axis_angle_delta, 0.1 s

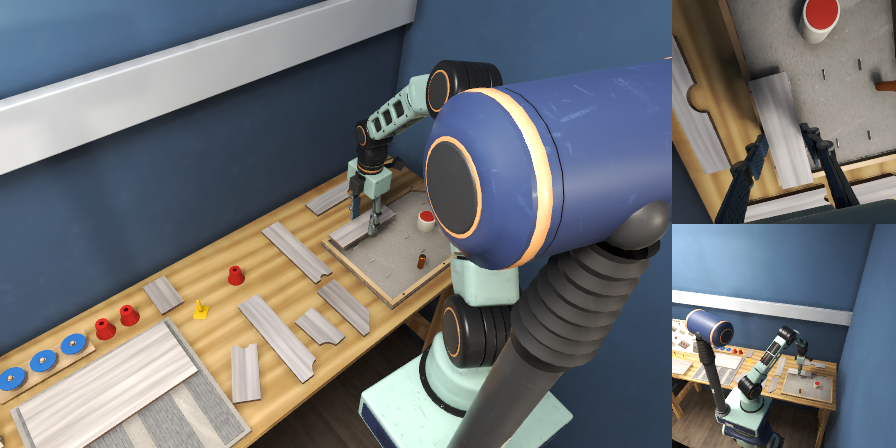R 531 -172 59, 0 0 -100, -99 -12 0, 56. Base. Camera -151 418 975, 56 -41 -72, -56 -83 4

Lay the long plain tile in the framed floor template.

position: -0.1 0.0 -0.1; rotation: 0.07 -0.48 -0.87 0.2; gripper: 4.6
base: 0.0 0.0 0.0
